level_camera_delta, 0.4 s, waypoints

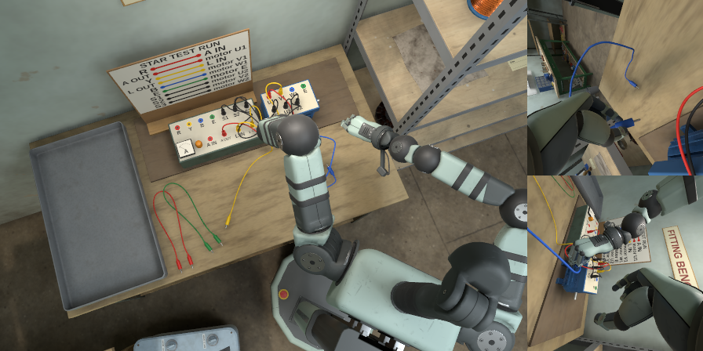R 259 1136 425, 2 86 51, -92 -18 34, 30, tips 12 10 105, 13 69 106, 5 37 63, -8 34 55. L 151 1266 440, 28 75 59, -62 -33 71, 1, tips 11 -29 104, 14 -48 105, 6 -38 53, -8 -36 47. Base. Camera 2268, 0 97 24, 100 0 0

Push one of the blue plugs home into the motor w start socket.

R500499500500500500501t500499500i500501500m500500500r500500500 L500500500500500500499t503481493i503518492m500500500r500500500 B500500500
